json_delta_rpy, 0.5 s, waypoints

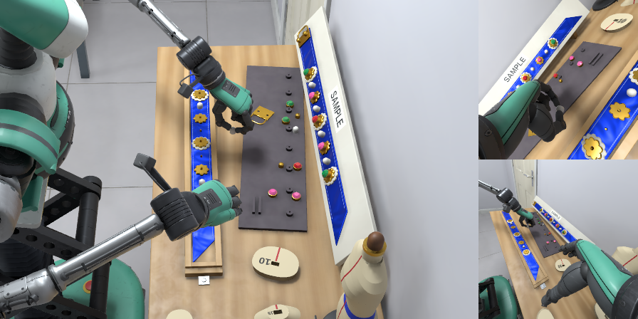R 391 -242 277, -21 37 -91, 80 60 6, 96, tips 15 -12 123, 21 106 124, 4 106 125, -13 107 122, -28 104 102. L 482 183 72, 0 0 -100, -93 38 0, 3, tips 18 -33 107, 19 -58 108, 7 -45 63, -10 -41 56, -22 -41 51. Base. Camera 394 -1116 1305, 6 70 -71, 100 -6 2

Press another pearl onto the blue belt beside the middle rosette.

{"right": {"position": {"x": -0.1, "y": -0.1, "z": -0.1}, "thumb": {"thumb_x": 0.0, "thumb_y": 0.1, "thumb_z": 0.0}}, "left": {"position": {"x": -75.7, "y": -27.9, "z": -9.1}, "rotation": {"roll": 0.1, "pitch": 0.3, "yaw": -7.3}, "grip": 0.00, "thumb": {"thumb_x": 0.1, "thumb_y": -6.8, "thumb_z": -3.4}, "index": {"index_x": 0.7, "index_y": 8.7, "index_z": -4.6}, "middle": {"middle_x": 0.0, "middle_y": -0.1, "middle_z": -0.2}, "ring": {"ring_x": -0.2, "ring_y": -2.1, "ring_z": -1.1}, "little": {"little_x": 0.4, "little_y": 0.2, "little_z": 0.4}}, "base": {"forward": -0.1, "left": 0.1, "turn_left": 0.0}}
